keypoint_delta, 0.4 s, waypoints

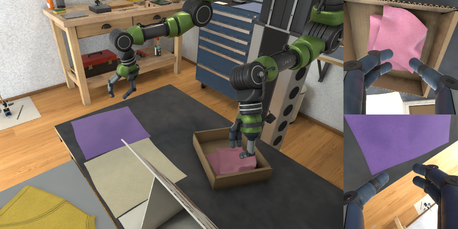R -221 535 905, -41 90 -15, -84 -44 -32, 38, tips 0 -28 145, 12 27 147, -12 26 147. L 219 528 565, -4 99 14, 24 14 -96, 25, tips 0 22 146, 12 -20 147, -12 -21 147. Base. Camera 617, 1 58 82, 100 -1 0

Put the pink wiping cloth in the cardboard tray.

R500500500504502502496498499t500500500i500500500m500500500 L490458514496502518483491521t500502500i500497500m500498500 B500500500
